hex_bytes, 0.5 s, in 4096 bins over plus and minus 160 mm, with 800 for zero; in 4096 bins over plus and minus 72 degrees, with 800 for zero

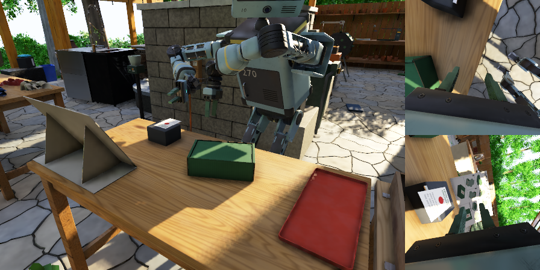R -158 327 1158, -47 10 -88, -5 -99 -9, 30. L 35 390 1097, -10 98 -18, 48 20 85, 60. Base. Camera 511, 0 42 91, 100 1 0

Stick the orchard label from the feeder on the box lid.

8407857CD8367DF80AB9559C65579B7D57C25CAC907FC7FF7FF
